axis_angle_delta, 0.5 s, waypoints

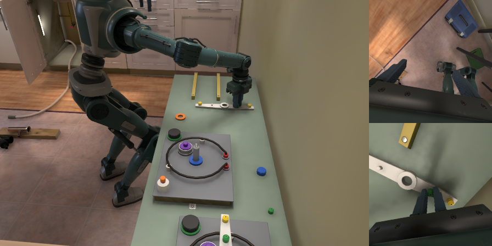R 425 -489 24, 2 -1 -100, 99 13 2, 16. L 385 403 249, 0 0 -100, 0 -100 0, 110. Base. Camera -341 -1345 741, 40 70 -59, 87 -50 0

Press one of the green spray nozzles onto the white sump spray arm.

right position: -0.1 -0.1 0.0; rotation: -0.29 0.96 0.01 0.7; gripper: 3.0
left position: 0.1 -0.1 0.1; rotation: 0.71 0.71 0.01 0.2
base: 0.0 0.0 0.0
